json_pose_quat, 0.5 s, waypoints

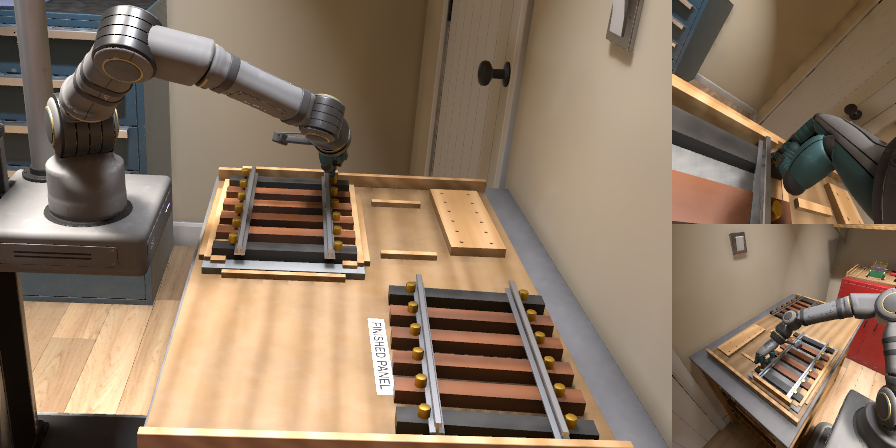R 487 68 69, 3 29 -96, 34 90 28, 0, tips 18 37 67, 14 42 105, 5 37 63. Base. Camera 421 -1274 578, 5 91 -41, 100 -3 6
{"arm": {"position": [0.487, 0.068, 0.069], "rotation": [0.011, -0.174, -0.974, -0.146], "gripper": 0.000, "thumb": [0.018, 0.037, 0.067], "index": [0.014, 0.042, 0.105], "middle": [0.005, 0.037, 0.063]}, "base": [0.000, 0.000, 0.000]}

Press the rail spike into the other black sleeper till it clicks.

{"arm": {"position": [0.469, 0.068, 0.084], "rotation": [0.015, -0.157, -0.977, -0.143], "thumb": [0.018, 0.037, 0.068], "index": [0.014, 0.041, 0.105]}}
